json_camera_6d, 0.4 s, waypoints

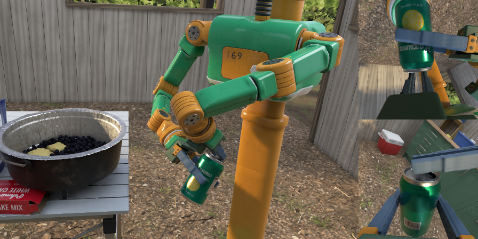R 70 149 785, 55 63 -54, -51 -26 -82, 65. L 97 83 791, 36 45 82, -70 -44 55, 12. Camera 508, 5 -93 -37
{"right": {"position": [0.070, 0.149, 0.785], "rotation": [0.660, -0.730, -0.180, -0.507, -0.256, -0.823], "gripper": 0.065}, "left": {"position": [0.097, 0.083, 0.791], "rotation": [-0.610, 0.778, -0.153, -0.704, -0.443, 0.554], "gripper": 0.012}}

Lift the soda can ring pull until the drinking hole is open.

{"right": {"position": [0.069, 0.151, 0.786], "rotation": [0.681, -0.715, -0.157, -0.487, -0.283, -0.826], "gripper": 0.055}, "left": {"position": [0.098, 0.080, 0.790], "rotation": [-0.608, 0.780, -0.148, -0.704, -0.444, 0.554], "gripper": 0.000}}
